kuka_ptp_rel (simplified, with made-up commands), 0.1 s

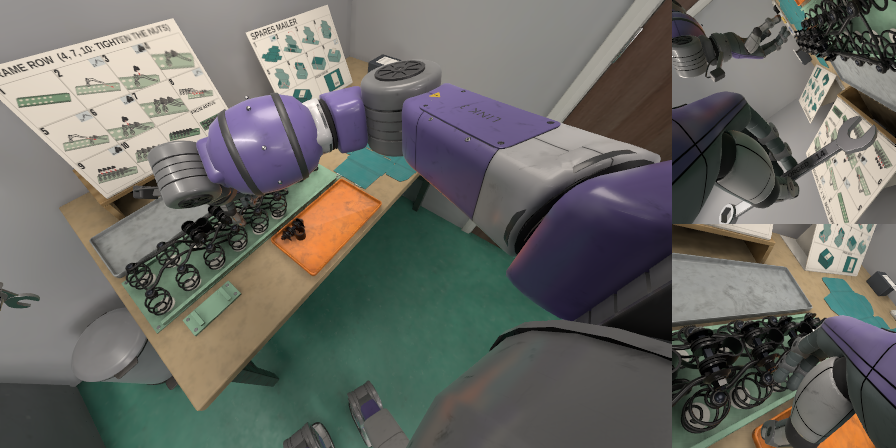R joints 101 18 -97 96 47 -96 114, 519 -28 141, -3 1 -100, 83 -55 -3, 39, tips 15 20 124, 24 74 125, 7 74 125, -10 40 66. L joints -4 60 12 107 -19 29 -14, 494 343 240, 100 0 0, 0 100 1, 7, tips 14 -37 125, 22 -59 126, 4 -60 126, -10 -41 66. Torso joints 463. Base. Head -30 55. Camera 134 -36 559, 50 -29 -82, -50 -87 0

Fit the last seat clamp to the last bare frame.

R: PTP_REL {A1 -0.73, A2 0.82, A3 0.22, A4 0.39, A5 0.84, A6 -3.13, A7 5.38}
L: PTP_REL {A1 0.03, A2 -0.03, A3 -0.08, A4 -0.06, A5 -0.01, A6 0.03, A7 -0.03}
L: GRIP(0.0)
